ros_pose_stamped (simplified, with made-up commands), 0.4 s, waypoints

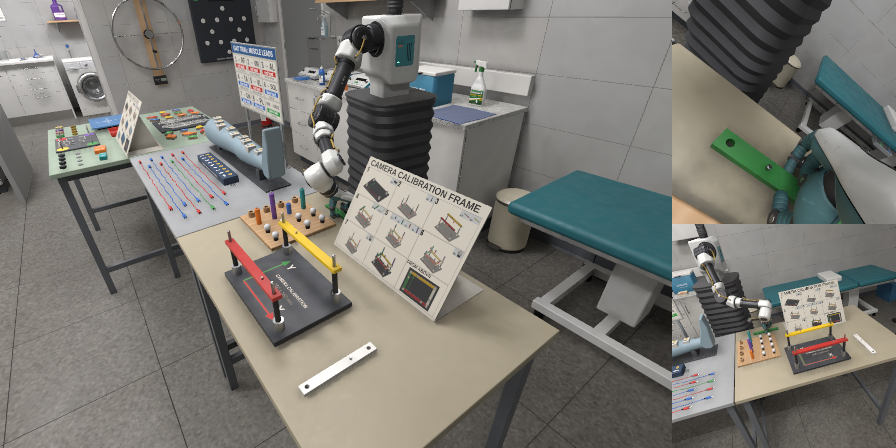R 333 -429 797, 0 0 -100, -16 99 0, 10, tips 17 28 107, 18 63 108, 7 44 63, -10 41 58, -21 38 54. Base. Camera 1382 -936 1466, -78 36 -52, 44 90 -4
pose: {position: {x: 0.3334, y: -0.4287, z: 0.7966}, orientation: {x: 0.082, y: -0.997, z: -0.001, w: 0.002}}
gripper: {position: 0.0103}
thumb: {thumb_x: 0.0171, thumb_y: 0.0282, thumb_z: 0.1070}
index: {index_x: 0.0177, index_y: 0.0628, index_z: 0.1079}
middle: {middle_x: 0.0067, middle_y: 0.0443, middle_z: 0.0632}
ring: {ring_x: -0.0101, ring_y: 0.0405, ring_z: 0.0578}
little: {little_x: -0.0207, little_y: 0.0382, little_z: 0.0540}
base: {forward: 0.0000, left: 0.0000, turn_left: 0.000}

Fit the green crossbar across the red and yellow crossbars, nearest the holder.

pose: {position: {x: 0.3425, y: -0.4386, z: 0.8318}, orientation: {x: 0.031, y: -1.000, z: -0.002, w: 0.002}}
gripper: {position: 0.0000}
thumb: {thumb_x: 0.0180, thumb_y: 0.0399, thumb_z: 0.1013}
index: {index_x: 0.0200, index_y: 0.0509, index_z: 0.1018}
middle: {middle_x: 0.0067, middle_y: 0.0443, middle_z: 0.0631}
ring: {ring_x: -0.0104, ring_y: 0.0409, ring_z: 0.0572}
little: {little_x: -0.0201, little_y: 0.0383, little_z: 0.0541}
